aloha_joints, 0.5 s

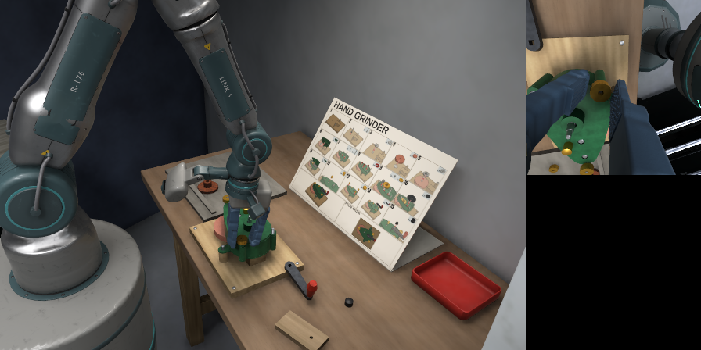R joints 29 25 134 4 28 -81, 341 -162 111, -9 9 -99, -74 66 13, 31. Torso joints 257. Base. Camera -213 -674 759, 66 52 -54, 62 -78 1
[0.505, 0.438, 2.338, 0.075, 0.491, -1.415, 0.34, 0.257, 0.000, 0.000, 0.000]

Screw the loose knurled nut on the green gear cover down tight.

[0.448, 0.428, 2.359, -0.253, 0.441, -2.260, 0.34, 0.257, 0.000, 0.000, 0.000]
